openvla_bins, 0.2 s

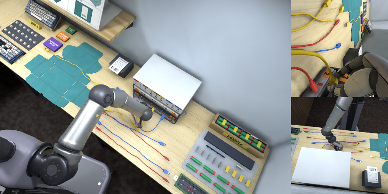R -35 38 1155, 28 -2 96, -81 -53 23, 2, tips 12 30 105, 13 52 106, 5 38 53, -9 36 47. Base. Camera 1130, 5 -45 -89

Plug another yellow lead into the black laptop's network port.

129 127 129 128 128 128 0 128 128 128 128 128 128 128 128 128 128 128 128 128 128 128
